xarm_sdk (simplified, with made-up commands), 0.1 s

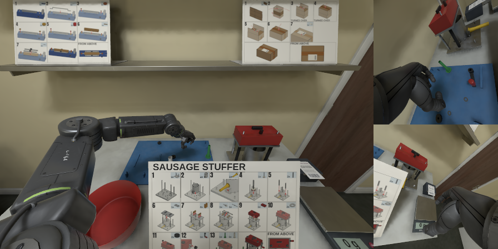R 492 -271 375, 0 1 -100, 100 0 0, 38, tips 13 5 105, 13 74 105, 6 36 62, -9 34 55, -18 33 50. L 591 301 194, 0 0 -100, -97 26 0, 15, tips 14 -20 90, 14 -59 91, 5 -37 63, -9 -34 55, -18 -33 50. Base. Head 30 31. Camera 131 45 654, 74 43 -52, 50 -87 0
right.set_servo_cartesian([492.3, -271.5, 374.7, 179.9, -0.4, 90.0])
right.set_gripper_position(399)
right.move_thumb(12.8, 4.6, 104.6)
right.move_index(12.8, 73.7, 105.4)
right.move_middle(5.6, 36.3, 62.2)
right.move_ring(-8.7, 33.6, 55.4)
right.move_little(-18.2, 32.9, 49.6)
left.set_servo_cartesian([591.4, 301.2, 194.1, -179.8, 0.1, -104.8])
left.set_gripper_position(159)
left.move_thumb(14.0, -19.9, 90.2)
left.move_index(14.5, -58.5, 91.1)
left.move_middle(5.1, -36.7, 62.8)
left.move_ring(-8.7, -33.5, 55.2)
left.move_little(-17.5, -32.6, 49.8)
base.move(0.0, 0.0, 0.0)
head.move(29.9, 31.4)

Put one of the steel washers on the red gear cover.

right.set_servo_cartesian([492.7, -271.4, 374.1, 179.9, -0.4, 90.0])
right.set_gripper_position(397)
right.move_thumb(12.9, 4.6, 104.6)
right.move_index(12.9, 74.0, 105.4)
right.move_middle(5.2, 36.6, 61.7)
right.move_ring(-8.7, 33.5, 55.4)
right.move_little(-18.1, 33.0, 49.2)
left.set_servo_cartesian([591.2, 299.4, 146.4, -179.8, 0.1, -104.8])
left.set_gripper_position(158)
left.move_thumb(14.0, -19.7, 90.3)
left.move_index(14.5, -58.6, 91.1)
left.move_middle(5.6, -36.4, 62.4)
left.move_ring(-8.8, -33.5, 55.1)
left.move_little(-17.9, -32.6, 50.1)
base.move(0.0, 0.2, 0.0)
head.move(29.8, 31.4)
